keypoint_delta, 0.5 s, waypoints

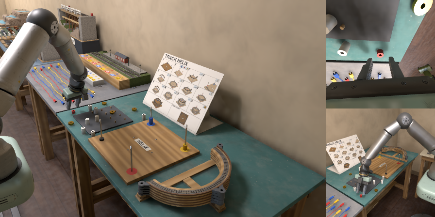R -439 651 1307, -30 91 29, -69 0 -72, 39. Base. Camera 691, 1 45 89, 100 -3 0

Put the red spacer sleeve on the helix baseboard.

R499523499501500501501500501 B500500500
